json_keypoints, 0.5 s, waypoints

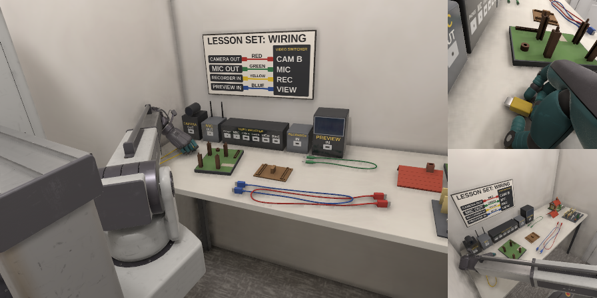R 678 387 -3, 43 -8 -90, -17 -99 0, 12, tips 17 26 104, 17 69 105, 7 36 87, -8 32 78, -19 33 71. Base. Camera -276 -492 596, 73 54 -43, 56 -82 -8
{"arm": {"points": [626.1, 395.7, 105.0, 680.2, 402.5, -3.1, 674.9, 370.8, -3.0], "thumb": [17.2, 25.6, 103.9], "index": [17.4, 69.1, 104.5], "middle": [6.6, 36.2, 86.9], "ring": [-8.5, 31.7, 78.1], "little": [-18.6, 32.5, 70.7]}, "base": [0.0, 0.0, 0.000]}

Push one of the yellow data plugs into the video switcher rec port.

{"arm": {"points": [625.7, 395.4, 103.0, 679.1, 399.1, -5.2, 674.9, 374.1, -5.1], "thumb": [17.2, 30.6, 103.8], "index": [17.8, 65.4, 104.7], "middle": [6.5, 36.3, 87.0], "ring": [-8.5, 31.7, 77.7], "little": [-18.2, 32.7, 71.2]}}
